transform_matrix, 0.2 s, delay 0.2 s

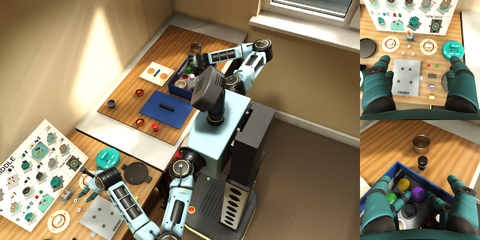R 404 -521 87, 42 -58 -70, -81 -59 1, 111, tips 19 -66 131, 19 62 132, -19 17 133, -19 -26 132. L 403 416 212, 61 5 -79, 9 -100 0, 112, tips 19 66 131, 19 -66 131, -19 -66 131, -19 66 131. Base. Camera -213 603 1316, 34 -47 -82, -87 -50 -7
right matrix: 0.417 -0.809 0.415 0.404 -0.567 -0.588 -0.577 -0.521 0.711 0.005 -0.703 0.087; gripper: 0.111; thumb: 0.019 -0.066 0.131; index: 0.019 0.062 0.132; middle: -0.019 0.017 0.133; ring: -0.019 -0.026 0.132
left matrix: 0.787 0.089 0.611 0.403 0.071 -0.996 0.053 0.416 0.613 0.002 -0.790 0.212; gripper: 0.112; thumb: 0.019 0.066 0.131; index: 0.019 -0.066 0.131; middle: -0.019 -0.066 0.131; ring: -0.019 0.066 0.131
base: 0.000 0.000 0.000

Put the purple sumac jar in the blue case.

right matrix: 0.418 -0.808 0.415 0.403 -0.567 -0.589 -0.576 -0.521 0.710 0.005 -0.704 0.068; middle: -0.019 0.013 0.131; ring: -0.019 -0.022 0.131
left matrix: 0.786 0.089 0.612 0.403 0.071 -0.996 0.053 0.416 0.614 0.002 -0.789 0.212
